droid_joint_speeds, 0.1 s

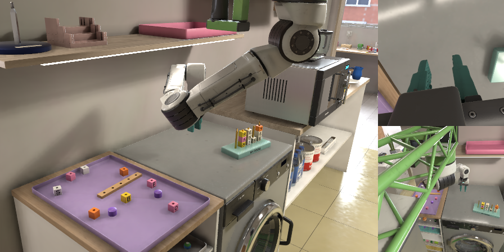R joints -48 54 85 104 -56 -102 -51, 741 -75 137, 0 0 -100, 1 -100 0, 33. Torso joints 579. Base. Camera -88 896 624, 62 -70 -35, -74 -67 3

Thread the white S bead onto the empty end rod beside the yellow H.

[-0.18, 0.00, -0.04, -0.12, -0.01, 0.06, -0.44, 0.64, -0.003, 0.000, 0.000, 0.00]
